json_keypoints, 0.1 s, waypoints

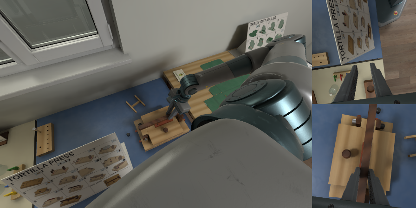R 341 -332 134, 12 24 -96, 96 -26 6, 20. L 404 386 349, 0 0 -100, -96 26 0, 32. Base. Head -39 57. Camera 108 -44 817, 42 -34 -84, -63 -78 0
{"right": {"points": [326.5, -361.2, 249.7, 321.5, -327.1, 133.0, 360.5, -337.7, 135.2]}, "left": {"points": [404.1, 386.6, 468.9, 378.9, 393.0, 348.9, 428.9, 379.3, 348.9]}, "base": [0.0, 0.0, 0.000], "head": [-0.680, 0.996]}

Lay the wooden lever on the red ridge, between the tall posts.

{"right": {"points": [325.0, -361.8, 242.6, 330.7, -330.1, 126.5, 350.0, -335.4, 127.8]}, "left": {"points": [404.0, 387.0, 468.7, 378.9, 393.5, 348.7, 429.0, 379.9, 348.7]}, "base": [0.0, 0.1, 0.001], "head": [-0.678, 0.996]}
